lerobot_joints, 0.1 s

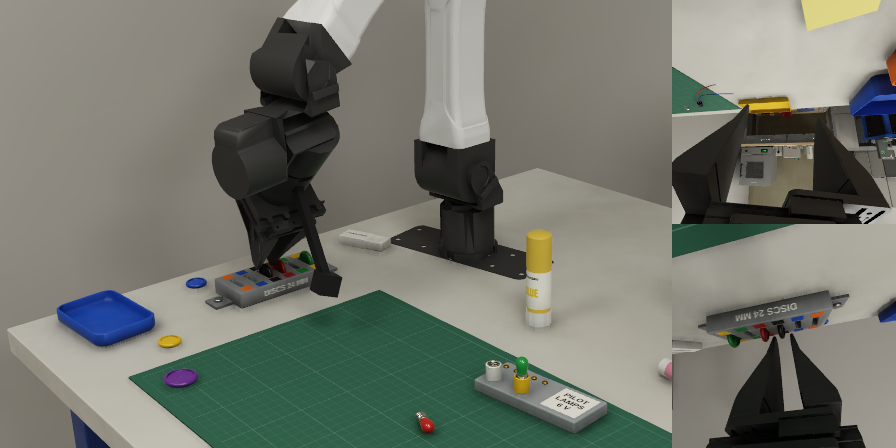R joints -5 -2 130 57 135 98, 280 -407 838, -12 -70 -71, 98 -18 1, 15. L joints -16 -30 132 42 67 -42, 316 333 925, 62 -22 -75, 49 86 15, 75. Camera 1028 450 1296, -66 -66 -35, -69 72 -5
{"right_j1.pos": -4.6, "right_j2.pos": -1.6, "right_j3.pos": 130.2, "right_j4.pos": 56.6, "right_j5.pos": 134.8, "right_j6.pos": 98.3, "right_grip.pos": 20, "left_j1.pos": -16.0, "left_j2.pos": -29.6, "left_j3.pos": 131.8, "left_j4.pos": 42.4, "left_j5.pos": 67.3, "left_j6.pos": -41.5, "left_grip.pos": 100}

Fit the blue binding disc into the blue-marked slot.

{"right_j1.pos": -6.8, "right_j2.pos": -6.9, "right_j3.pos": 130.7, "right_j4.pos": 54.4, "right_j5.pos": 133.0, "right_j6.pos": 96.0, "right_grip.pos": 47, "left_j1.pos": -16.0, "left_j2.pos": -29.6, "left_j3.pos": 131.8, "left_j4.pos": 42.4, "left_j5.pos": 67.3, "left_j6.pos": -41.5, "left_grip.pos": 100}
